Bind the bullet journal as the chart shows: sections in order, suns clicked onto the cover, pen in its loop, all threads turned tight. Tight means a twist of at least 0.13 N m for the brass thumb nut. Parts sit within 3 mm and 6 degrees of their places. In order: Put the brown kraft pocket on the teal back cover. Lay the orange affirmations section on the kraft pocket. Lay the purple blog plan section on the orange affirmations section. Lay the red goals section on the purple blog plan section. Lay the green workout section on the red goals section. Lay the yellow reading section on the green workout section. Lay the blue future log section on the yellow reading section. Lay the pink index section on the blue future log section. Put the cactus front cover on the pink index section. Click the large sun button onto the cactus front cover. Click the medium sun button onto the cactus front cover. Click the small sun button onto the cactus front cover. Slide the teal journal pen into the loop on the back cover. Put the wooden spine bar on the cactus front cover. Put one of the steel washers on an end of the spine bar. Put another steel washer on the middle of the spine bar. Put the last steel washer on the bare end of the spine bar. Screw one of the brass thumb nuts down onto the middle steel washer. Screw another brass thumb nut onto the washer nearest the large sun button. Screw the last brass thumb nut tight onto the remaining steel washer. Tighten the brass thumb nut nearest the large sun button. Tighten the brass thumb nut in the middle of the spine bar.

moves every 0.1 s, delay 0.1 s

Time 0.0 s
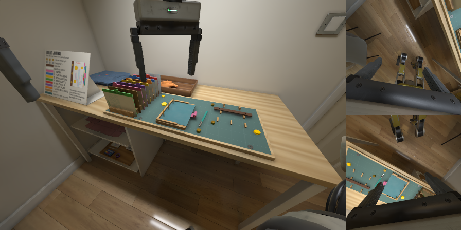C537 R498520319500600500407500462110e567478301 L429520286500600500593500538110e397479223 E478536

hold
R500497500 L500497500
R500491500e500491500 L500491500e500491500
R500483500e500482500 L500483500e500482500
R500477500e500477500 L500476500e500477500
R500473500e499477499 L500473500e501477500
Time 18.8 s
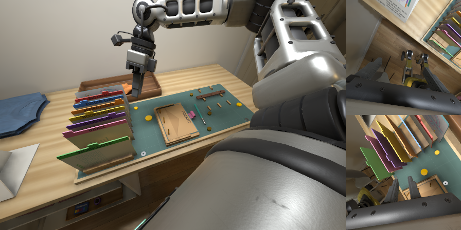C548 R469558329474590465502537593025e551502339 L411516238500600500575500566110e400486171 E459548

R458500502519481492500
R460502502518483492500
R463506502516485493500
R473511502512489495500
R487515502506495498500
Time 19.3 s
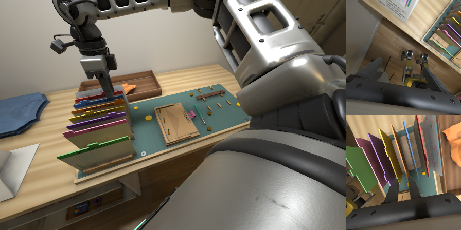C548 R445559330498600495470504595025e518495333 L411516238500600500575500566110e400486171 E459548

R497513502
hold
hold
R500500499
hold
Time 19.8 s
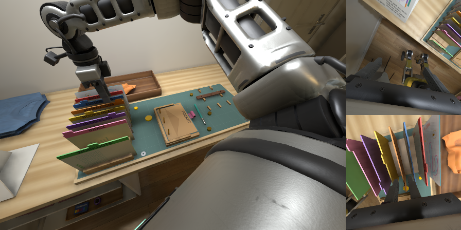C548 R442564331500600500466500594025e513497332 L411516238500600500575500566110e400486171 E459548

R500505500500499500500e499499499
R500513500
R500519500500500500500
R500521500
R500516500
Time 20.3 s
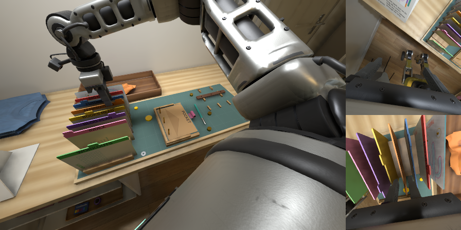C548 R442569331500600500465500594025e512498332 L411516238500600500575500566110e400486171 E459548

R500508500
hold
hold
R501500500500500500475
hold
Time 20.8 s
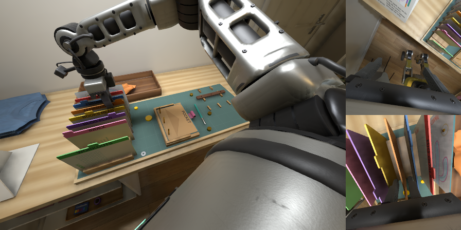C548 R442573331500600500466500594025e512500333 L411516238500600500575500566110e400486171 E459548

hold
hold
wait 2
R502481501
R507462503
R518448507
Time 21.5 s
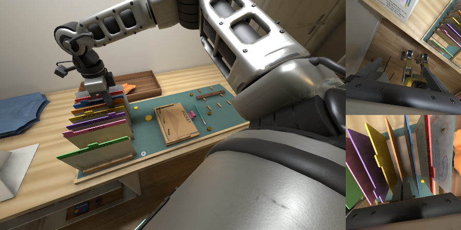C548 R442573331500600500465500594002e513499333 L411516238500600500575500566110e400486171 E459548

R530445511e533475498
R535443513
R536445512499501500500
R537456508495505502500
R538472503489510504500
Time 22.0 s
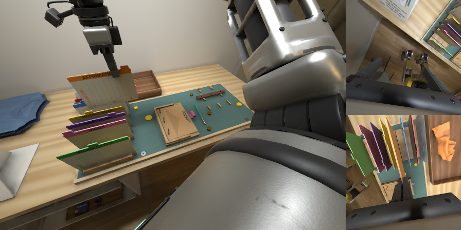C548 R457541336499600500466500594002e530487332 L411516238500600500575500566110e400486171 E459548

R536492497484514506500
R532506493481517508500
R529513491480519509500
R529513491480519509500e551527501
R528514491480519509500e551529496
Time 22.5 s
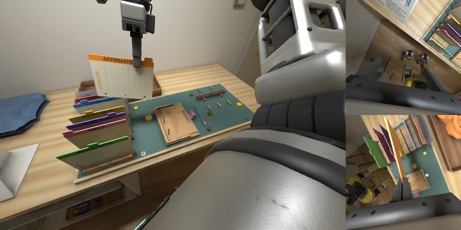C548 R475537335483595474490524597002e555495335 L411516238500600500575500566110e400486171 E459548

R528515492480519509500
R527518493480519509500
R527520494480518509500
R527522494480518509500
R526524494480519509500
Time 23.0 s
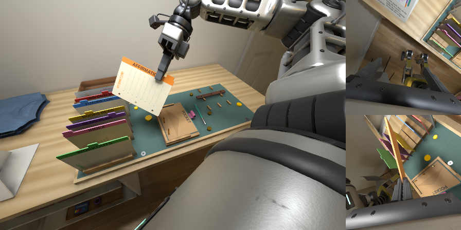C548 R489545331457578454514555582002e582514330 L411516238500600500575500566110e400486171 E459548

R526526495480519509500
R526528496480518509500
R525529497480518509500
R525530497481519509500
R526530498481519509500
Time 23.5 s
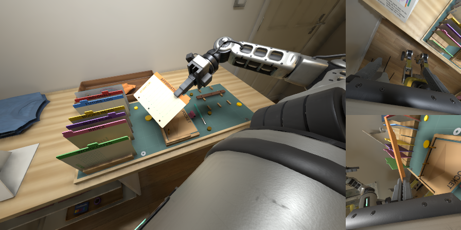C548 R503559328429550450525584548002e602536311 L411516238500600500575500566110e400486171 E459548

R526529498481518508500
R521527499485514506500
R514524499490510505500
R507517500495505503500
R502511500
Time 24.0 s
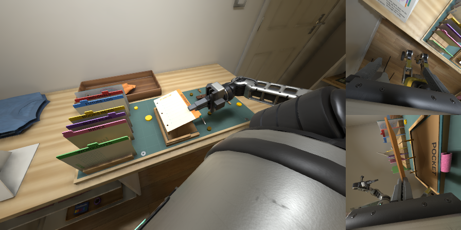C548 R516575327409522465520598509002e609546291 L411516238500600500575500566110e400486171 E459548

hold
hold
R500500500
hold
hold
R500503500
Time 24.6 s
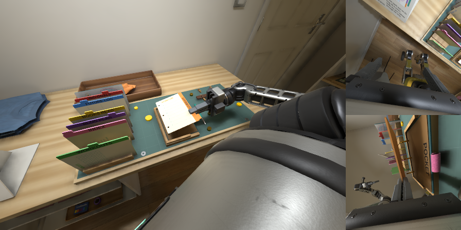C548 R516578327408521466520598508002e609546291 L411516238500600500575500566110e400486171 E459548

R500506499499501500500
R501508500
R501510500
R500513500501500498500
R499514500502500497500
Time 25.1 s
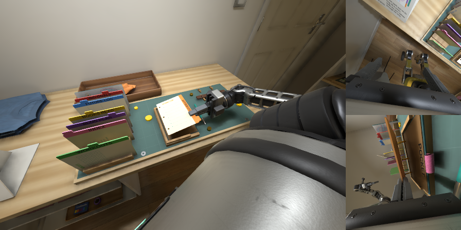C548 R517581327408521466520598507002e609547291 L411516238500600500575500566110e400486171 E459548

R499509499501500497500
R500503500
hold
hold
R500500500500500500512
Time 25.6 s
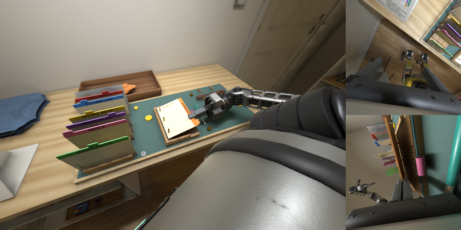C548 R516586327409525467523597508002e608546293 L411516238500600500575500566110e400486171 E459548

hold
hold
hold
R502500501
R512500504e501503494
R523498508e502503491
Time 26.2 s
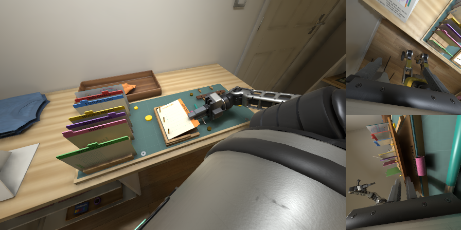C548 R517586327409525467523597508014e609546293 L411516238500600500575500566110e400486171 E459548

R527490510
R522482508501499500500
R504473502505494498500
R484468496510489496504
R469471491515485493500
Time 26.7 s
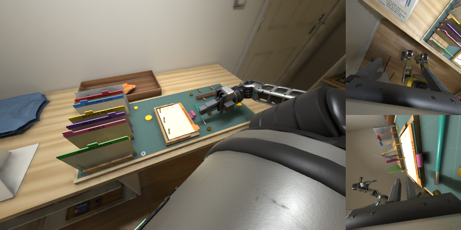C548 R526578331410527465524596512014e610545290 L411516238500600500575500566110e400486171 E459548

R462478489518483492504e489488534
R460482489518482492500
R460483490518482492500
R461484490518481491500
R461485490519481492503 L500500500
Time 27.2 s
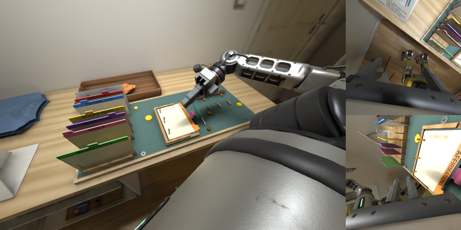C548 R509567326427549452528585545020e603536308 L411516238500600500575500566110e400486171 E459548

R461487491519482492500
R461489492518482492500
R461491492518482492500
R461493492519482492500e443460529
R461495493519482492500
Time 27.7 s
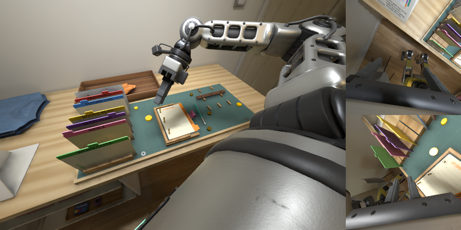C548 R486560320457578454515556581023e580518332 L411516238500600500575500566110e400486171 E459548

R461496494519482492500
R461498494518482492500
R461499494518482491500
R460500494519482491500
R460500494519482492500e434477487
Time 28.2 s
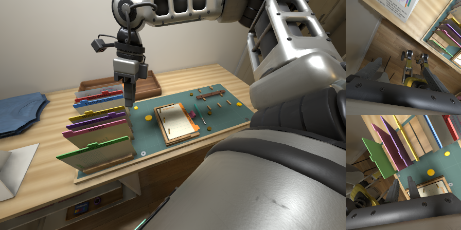C548 R465558317484595475491524597023e545500338 L411516238500600500575500566110e400486171 E459548

R464504495517483493500e442483483
R470509496514486494500e451491483
R482513498508492497500
R493514500503497499500
R499510501
